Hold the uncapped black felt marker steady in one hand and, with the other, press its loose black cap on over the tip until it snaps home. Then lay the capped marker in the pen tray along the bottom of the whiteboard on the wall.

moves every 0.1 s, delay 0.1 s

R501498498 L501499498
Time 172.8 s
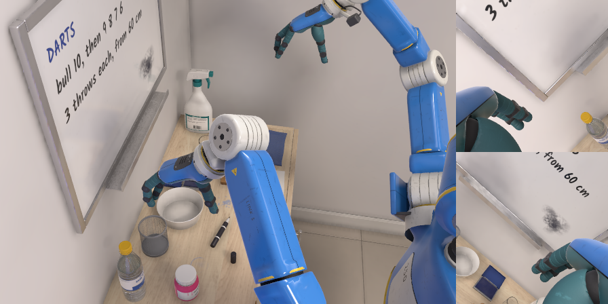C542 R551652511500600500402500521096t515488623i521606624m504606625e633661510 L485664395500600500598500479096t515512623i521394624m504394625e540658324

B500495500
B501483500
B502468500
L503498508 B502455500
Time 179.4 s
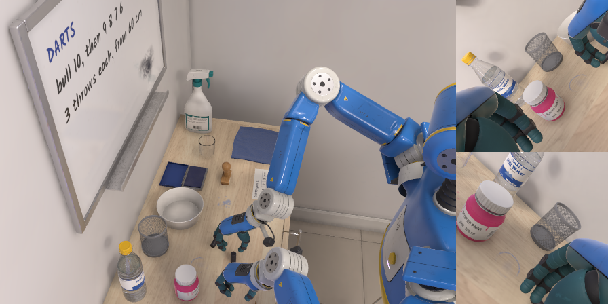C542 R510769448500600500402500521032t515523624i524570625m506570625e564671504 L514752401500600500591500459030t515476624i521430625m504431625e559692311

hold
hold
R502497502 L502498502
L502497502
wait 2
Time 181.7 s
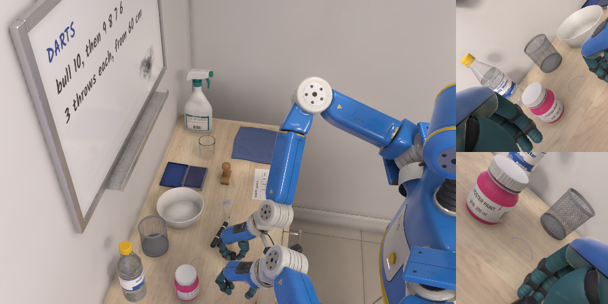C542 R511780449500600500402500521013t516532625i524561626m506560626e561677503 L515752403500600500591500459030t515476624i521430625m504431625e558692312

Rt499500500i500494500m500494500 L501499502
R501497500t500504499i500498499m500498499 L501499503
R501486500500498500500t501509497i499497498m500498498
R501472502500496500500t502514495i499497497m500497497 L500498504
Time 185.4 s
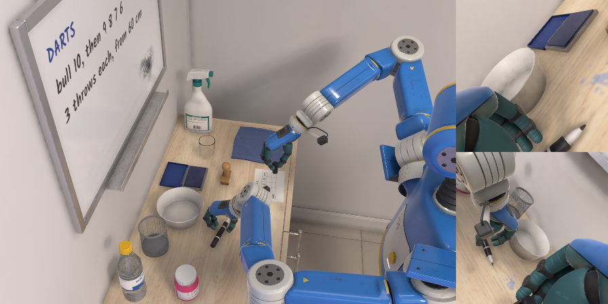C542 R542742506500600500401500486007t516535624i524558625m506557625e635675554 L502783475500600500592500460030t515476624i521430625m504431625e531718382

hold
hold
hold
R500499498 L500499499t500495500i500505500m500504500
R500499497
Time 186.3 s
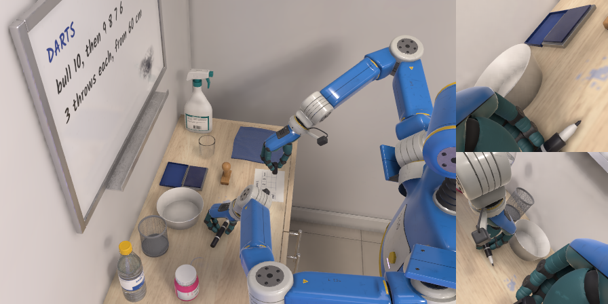C542 R542742505500600500401500486007t516535624i524558625m506557625e634675554 L502784475500600501592500460019t515470624i521437626m504436625e531718382

R499499497 Lt500496500i500507499m500504500
Lt500496500i500507499m500504500
R500498497 Lt500501500i500502499m500504500
L501498498t500498499i500503499m499500500
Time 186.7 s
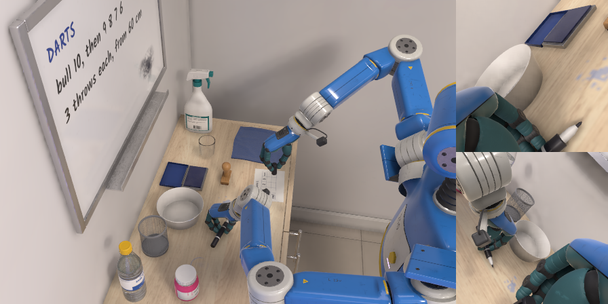C542 R541742504500600500401500486007t516535624i524558625m506557625e633674553 L502784475500600501592500460012t515468625i521441626m504440625e531718382

R500498497 L501488498503500499500t500493498i500505498m500500499
L501476497506500497500t501488497i499507498m500501499e497490488
R500498497 L502471493511500494500t501488497i499508498m500503499e496490478
R500498497 L504474488514499493500
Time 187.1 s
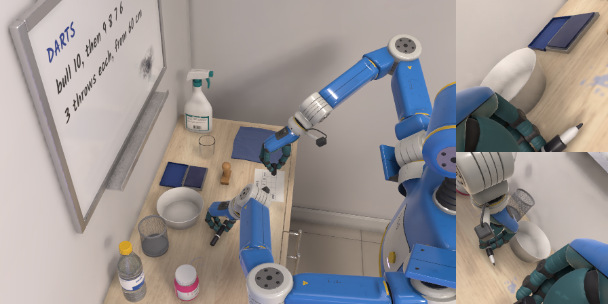C542 R541742504500600500401500486007t516535624i524558625m506557625e632674553 L503778475503600506592500460011t515467624i521441626m504440625e530715377

R500498497 L505481484517499492500i500508497
R500498497 L506486483517499491500
R500499497 L506490482517499491500
R500499497 L506490483517500492500
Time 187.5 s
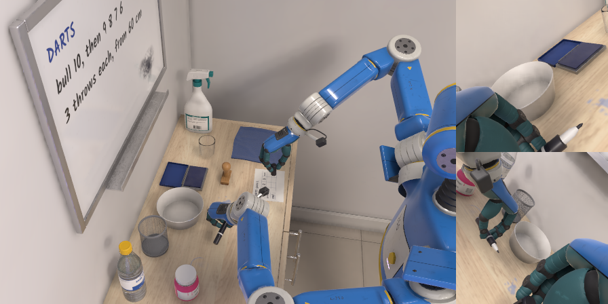C542 R541742503500600500401500486007t516535624i524558625m506557625e632674553 L505771470514594530592499461011t515467624i521442626m504440625e531719360

L507491483517500492500
R500498497 L507491483517499491500
R499498494 L507493483517499491500e513512466
R496498489499500500500t500509497 L506494483517499491500e514511468
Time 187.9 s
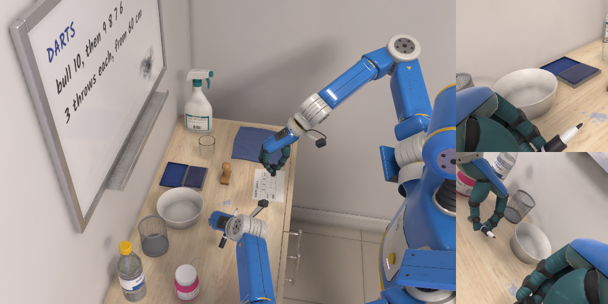C542 R540742502500600500401500486007t516535624i524558625m506557625e631673553 L508767464524582552592497462011t515467624i522442625m504440625e536725345

R489498477497500500500 L506497484518500491500e515513471
R482497464496500500500 L507499484518500491500e516515473
R478496456496500500500 L506501484517499492500e516514476
R477496455497500500500 L506502484517499492500
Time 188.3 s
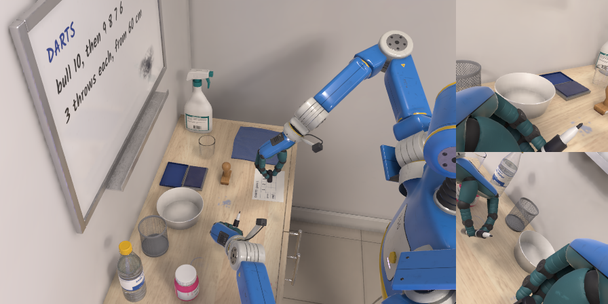C542 R535742491500600495401500486007t516535624i524558625m506557625e617667548 L511766459532563571592496462011t515467624i522442625m504440625e543730334

R478496454496500500500 L507503484517499491500
R478495455496500500500e456488475 L508502485517500491500
R478496456496500500500e459489473 L508503486517500492500
R479497457496500501500e461493473 L506503487517499492500
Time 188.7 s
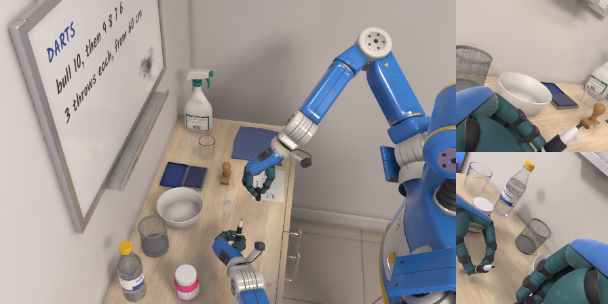C542 R526740472501600491401500486007t516535624i524558625m506557625e599662538 L514766453538540584592495461011t515467624i522442625m504440625e547731326

R482503461497501501500 L505503488515498492500
R485508469498500500500 L505504490513499493500
R489511477499500500500 L506509494510500495500
R493509484499500501500 L504511498507501497500
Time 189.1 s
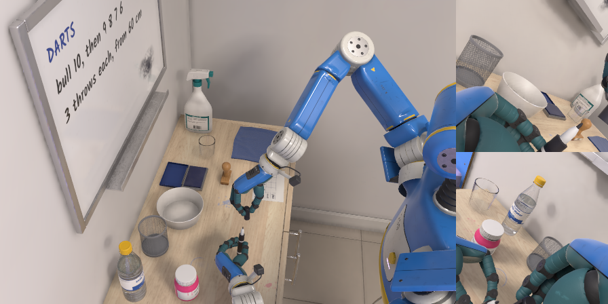C542 R518743457502599487401500486007t516535624i524558625m506557625e586662529 L516768448539517591592493462011t515467624i522442625m504440625e545724327

R498506492 L503508500t502489497m501504498
L501502501501500500500
hold
hold
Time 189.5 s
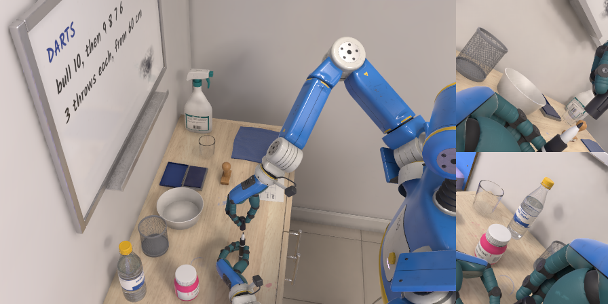C542 R517745453501599486401499486007t516535624i524558625m506557625e583663527 L516771448539512591592494461011t516467625i522442625m504441625e545726328

L501499500
hold
R501499501
R501499502
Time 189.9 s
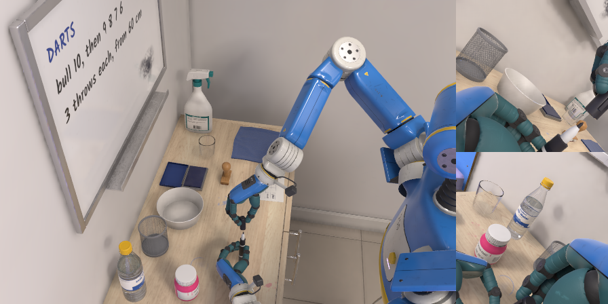C542 R517745454501599486401499486007t516535624i524558625m506557625e584663527 L516771448539512591592494461011t516467625i522442625m505441625e545726328

hold
hold
hold
R503500499501500503500
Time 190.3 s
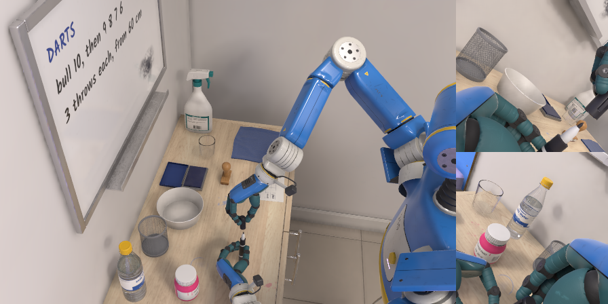C542 R517745454501599486401499486007t516535624i524558625m506557625e584663528 L516771448539512591592494461011t516467625i522442625m505441625e545726328

R505501497501501505500
R505503496502501506500e497501498
R505505496501501506500e495503497
R503510497501500504500
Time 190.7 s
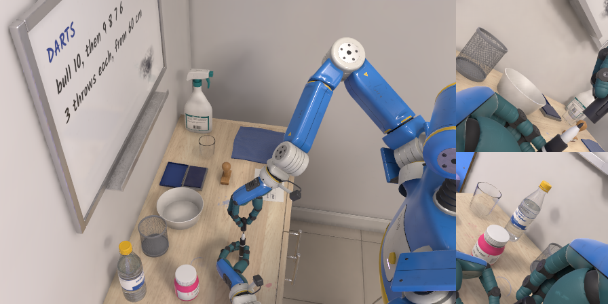C542 R518747453493599488401491487007t516535624i524558625m506557625e583664527 L516771448539512591592494461011t516467625i522442625m505441625e545726328

R501514498
R501516498
R501514499
R501508499
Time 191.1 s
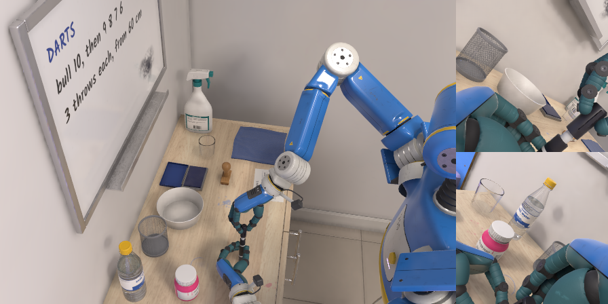C542 R518753452492599489401490487007t516535624i524558625m506557625e579668527 L516771448539512591592494461011t516467625i522442625m505441625e545726328

hold
hold
hold
R501498501t500505499i500497500m500497499
R501497501t499500500i500499500m500499500
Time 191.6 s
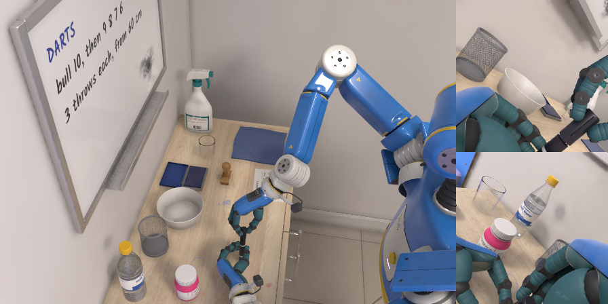C542 R518754452492599489401490487007t516535624i524558625m506557625e579669527 L516771448539512591592494461011t516467625i522442625m505441625e545726328

R501491501500500499500t500498500i500502500m500502500
R500486501500500497500t500496500i500504500m500504500
R499484501500500496500t500496500i500505500m500505500
R499486500500500497500m500504500e505487494
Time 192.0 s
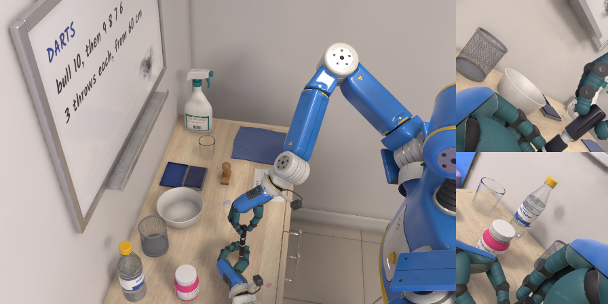C542 R518751452494599489401493487013t516532624i524561626m506559625e581665526 L516771448539512591592494461011t516467625i522442625m505441625e545726328

R499490500500500498500i500503500m500504500
Rm500503500
hold
R501499500
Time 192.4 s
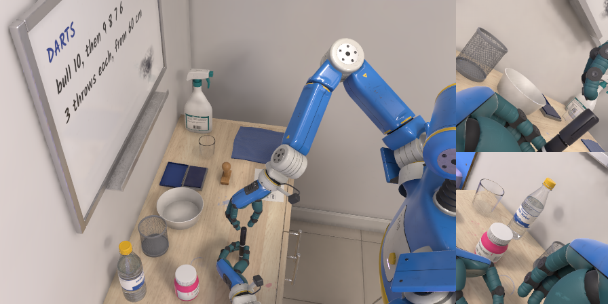C542 R518748452497599489401496487020t515529624i524565626m507564625e582663525 L516771448539512591592494461011t516467625i522442625m505441625e545726328

Rt500505500i500494500m500495500
R501500500501499500500
R501500500t500505500i500493500m500494500
R501500500t500504500i500493500m500494500
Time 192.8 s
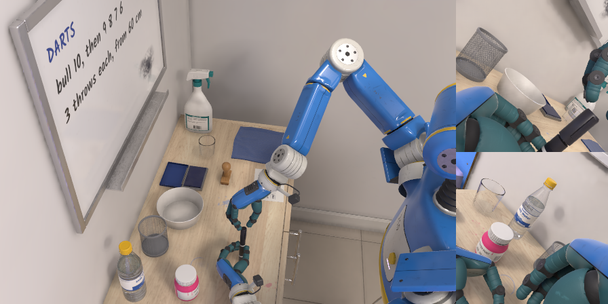C542 R518748452497599490401496486010t516534624i524559626m507560626e581663525 L516771448539512591592494461011t516467625i522442625m505441625e545726328

R501501500t500504500i500493500m500494500
Rt500504500i499493499m500494499
R501501500t500504500m500495499
R501504499t499504500m500496500
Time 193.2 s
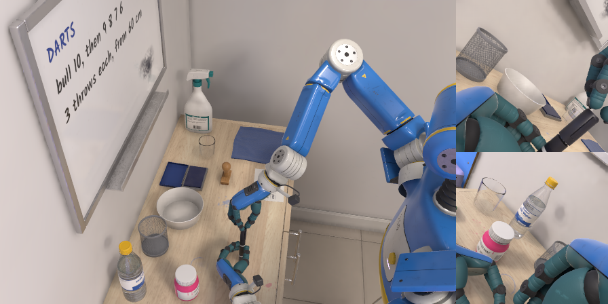C542 R518749452497599490401496486000t516538624i524551625m507552625e581663525 L516771448539512591592494461011t516467625i522442625m505441625e545726328

R501507499t499504500i500499500
R501509499t500503499
R501512499t501508497i499497499m500499499
R501516500t501513495i498495498m499497498
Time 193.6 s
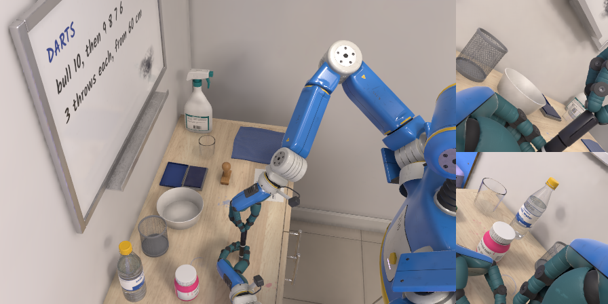C542 R517750451496599490401495486000t515538625i523550625m506549624e580664525 L517771448539513591592494461011t515467624i522442625m505441625e545726328

R501518500t501514495i499495498
hold
hold
R500511504
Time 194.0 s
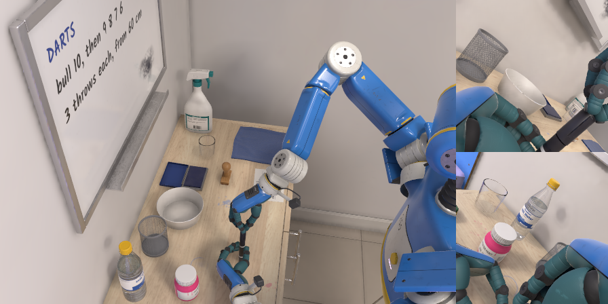C542 R518750450496599489401494486000t515541624i524549625m505548623e579665524 L516771447539513591592494461011t515466624i522441626m505440625e545726328

R501505504
R501499504
R501495503
R502494501
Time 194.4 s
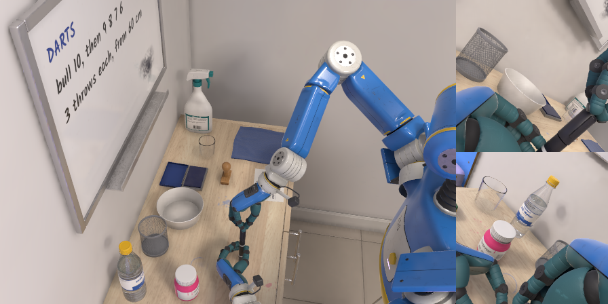C542 R518750452498599490401496486000t515542623i524549625m505549623e581664525 L516771448539512591592494461011t516467624i522441626m505440625e545726328

hold
Ri498495498
hold
hold
Rt501504498i499500499m500501500
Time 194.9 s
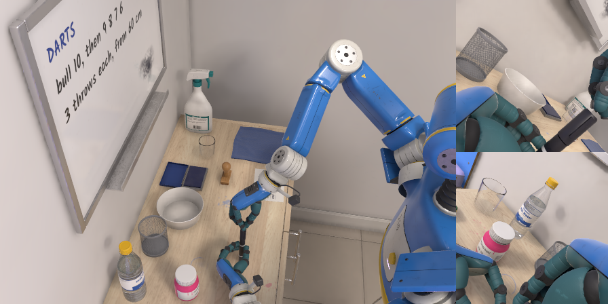C542 R518749452497599490401496486000t515542623i523549625m505549624e581664525 L516771448539512591592494461011t516467624i522441626m505440625e545726328

Rt501494500i501509501m501510501
Rt500487501i501513501m501514502
Rt500487501i502513500m501514501
Ri500509500m500508501
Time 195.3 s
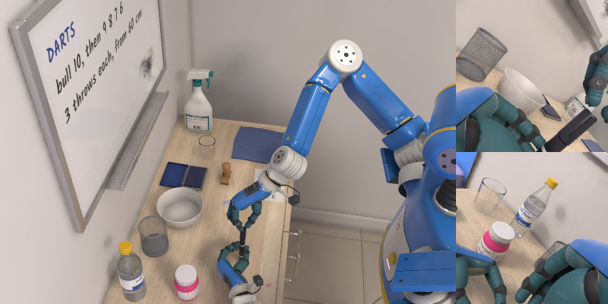C542 R518749452497599490401496486014t515532624i524561626m506562625e581664525 L516771448539512591592494461011t516467624i522441626m505440625e545726328

hold
hold
R501500500
R500504500e497501498
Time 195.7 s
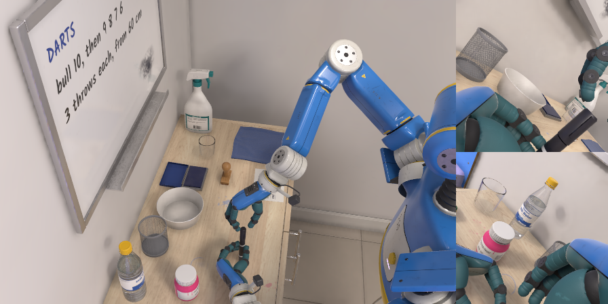C542 R518749452497599490401496486021t515529624i524565625m506565625e581664525 L516771448539512591592494461011t516467624i522441626m505440625e545726328

R500509500e495503498
R501510500
R501508499
R501504500
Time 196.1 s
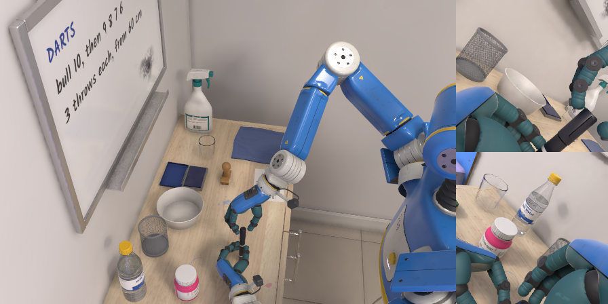C542 R518753452497599490401496486021t515529624i524565625m506565625e579665525 L516771448539512591592494461011t516467624i522441626m505440625e545726328

hold
hold
hold
R501499500t500504500i500495500m500495500
R501500500
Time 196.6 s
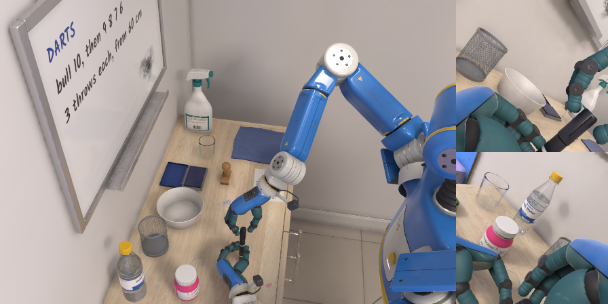C542 R518753452497599490401496486020t515529624i524564626m506564626e579666525 L516771448539512591592494461011t516467624i522441626m505440625e545726328

Rt500504500i500494500m500495500
Rt500504501i500494500m500495500
Rt500503500i500494500m500495500
Rt500499500i500494500m500494500
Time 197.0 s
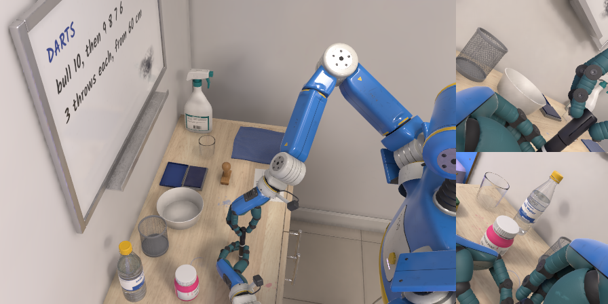C542 R518754452497599490401496486010t515533625i524558626m506558626e579666525 L516771448539512591592494461011t516467624i522441626m505440625e545726328

Rt500504499i499498499m500499499
Rt501509497i499498498m500498498
R501498500t501514496i499497498m500497497
R501496500t501512496
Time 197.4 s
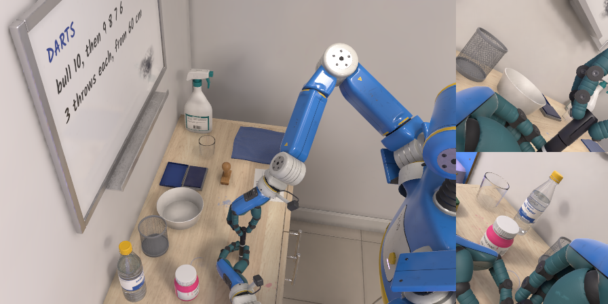C542 R518754452497599490401496486008t515534624i524557625m506558625e579666525 L516771448539512591592494461011t516467625i522442625m505440625e545726328

R501495500t501510497i499494498m500495498
hold
hold
hold
R501497501t500505499i499497499m500497499
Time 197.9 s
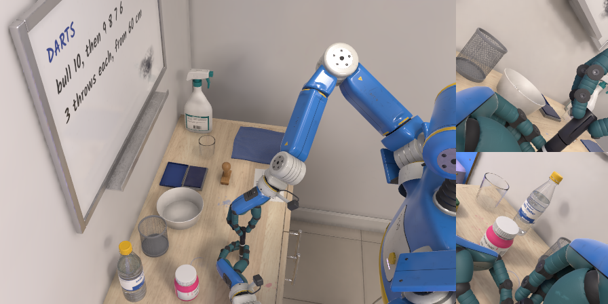C542 R518753451497599490401496486007t515535624i525557625m507558626e579666525 L516770448539512591592494461011t516467625i522442625m505441625e545726328

R501496501t500501500i500501500m499500500 L501499500
R501494501t500498500i500502500m500502500 L501498500
R501491501t500496500i500504500m500504500 L501498500
R502482502t500490500i500512500m500511499 L501498500t499489497m500503499
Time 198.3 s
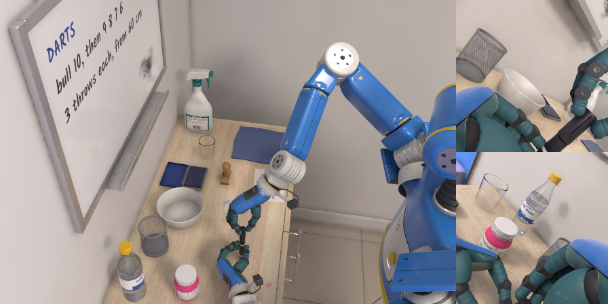C542 R517751452497599490401496486014t515531624i525560626m507561626e580665525 L516770448539513591592493461011t516467625i522442625m505441625e545725328

R504474504t500486499i499515499m500514499 L501495501
R508467513501500500500t500491500i499511500m500510500e523481507 L500486501
R514463523503500499500i499504500e532480512 L498477503498500502500
R520466532504500499500e539485519 L490476509493500505500
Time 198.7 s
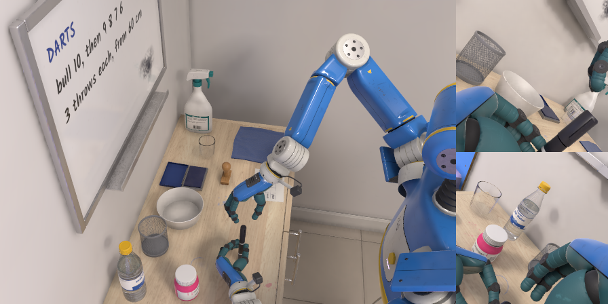C542 R520739457497600491401496486037t515521624i524573625m506573625e589658528 L515766448539514591592494461011t515467625i522442625m505440625e545723327

R524471538504500499500e543493523 L482480515488501508500t502488496i499507498
R524476540504500499500e543498523 L476484520485501511500
R521478536504500498500 L475489521484500512500
R517482528504500498500 L473488518484499512500
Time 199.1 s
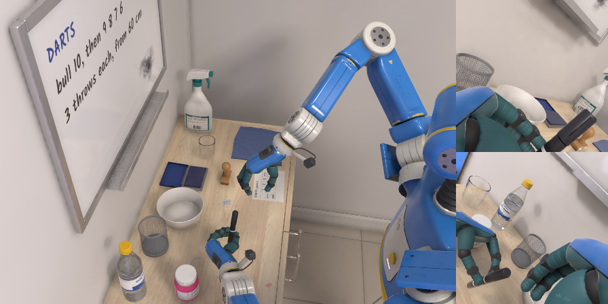C542 R529728473499600497401498486037t515521624i524572626m506573626e607656538 L506760455537536586592499461010t516467624i521441626m504440625e540716332

R512487519 L471484515485497512500
R506493509 L469481513486496512500
R502497502501500500500 L469481512486495512500
L469474512486494513500
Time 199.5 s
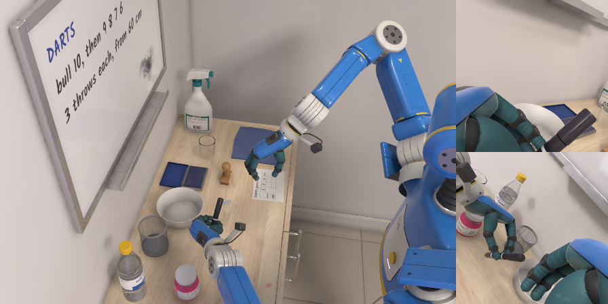C542 R532725478499600499401499486037t515521624i524572626m506573626e613658541 L493755461525559577593506465010t516467624i521441626m504440625e536714340

L470471510487493513500
L470467509488492513500
L471465508488491513500
L472460507489490513500e494473524
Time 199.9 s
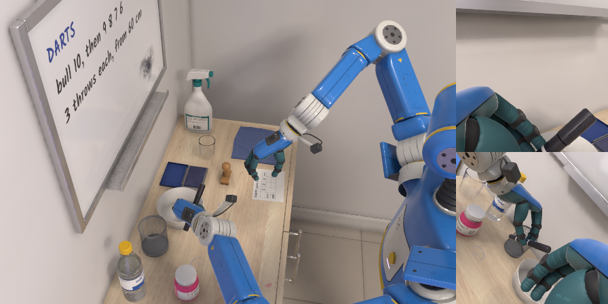C542 R532725478499600500401499486037t515521624i524572626m506573626e613657541 L479743464505575565595517473010t516467624i521441626m504440625e533706349

L474457506490489513500
L476454504491489513500
L478451503492488513500
L480449502493488513500e500474522
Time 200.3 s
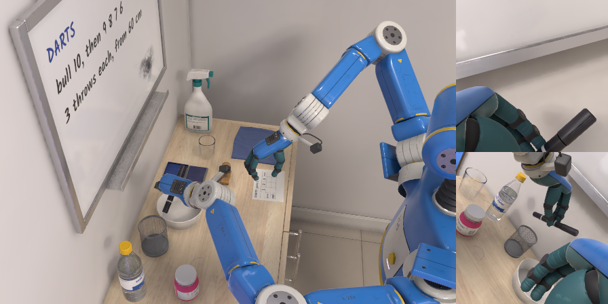C542 R532725478499600499401499486037t515521624i524572626m506573626e613658541 L467724465481583553594531485010t516467624i521441626m504440625e531695358

L483448501494488513500e502473521
L487446499495487513500e503473521
L491445498496487513500e505475519
L492445498497487512500e506476520
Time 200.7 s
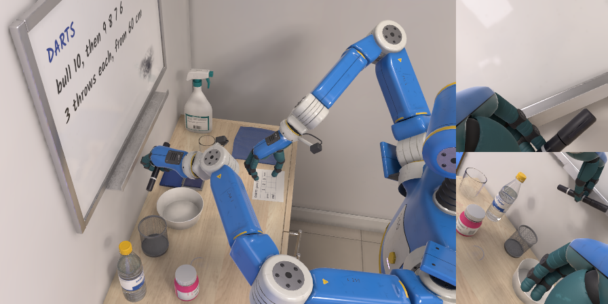C542 R532725478499600499401499486037t515521624i524572625m506573626e613657541 L460703465458581541588547498010t516467624i521441626m504440625e532684366

L490449498497488511500e506479522
L480468500498491508500e503490524
L471490503499494505500e501502524
L471504504e499508522
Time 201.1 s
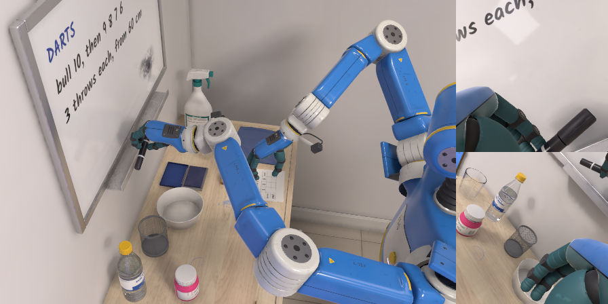C542 R532725478499600499401499486037t515521624i524572625m506573626e613657541 L451689465444576532582557508010t516467624i521441626m504440625e534679376

R500499499 L477506503
L488504500500500501500t501490497m500504498
hold
hold
